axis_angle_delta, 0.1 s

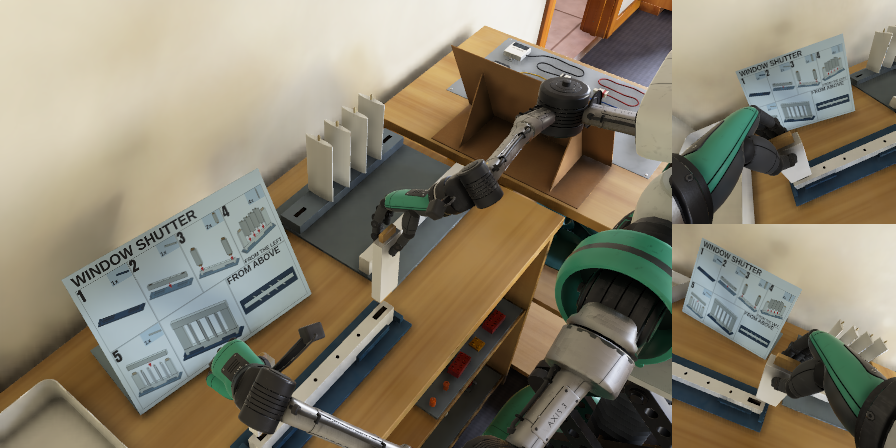R 452 220 239, 11 32 -94, 99 -1 11, 16, tips 16 30 126, 21 62 126, 3 60 126, -13 77 122, -27 79 109. L 441 567 248, 8 -36 -93, -100 1 -9, 17, tips 17 -29 126, 21 -61 126, 4 -60 125, -12 -77 121, -28 -79 109. Base. Camera -17 924 1174, 44 -53 -72, -77 -64 0

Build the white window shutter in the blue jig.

right position: 0.0 -0.1 0.1; rotation: 0.83 0.10 0.55 0.2; gripper: 0.2; thumb: 0.0 2.4 -0.7; index: 0.0 -1.0 -0.3; middle: 0.1 -1.2 -0.5; little: 0.0 0.0 0.0
left position: 0.0 -0.1 0.1; rotation: -0.76 -0.59 0.25 0.1; gripper: 0.2; thumb: 0.0 -2.1 -0.6; index: 0.0 0.8 -0.3; middle: 0.1 1.1 -0.5; ring: 0.0 0.1 0.0; little: 0.1 0.0 0.0
base: 0.0 0.0 0.0
